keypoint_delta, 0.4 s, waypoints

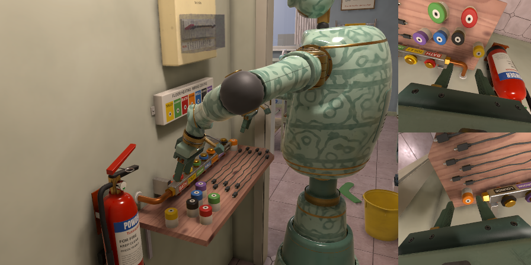R 206 495 1579, -27 95 15, -46 1 -89, 52. L -72 448 975, -31 93 17, -46 1 -89, 52. Base. Camera 615, -1 31 95, 100 4 0

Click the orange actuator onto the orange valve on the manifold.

R446541523501501500501500500 L500500500
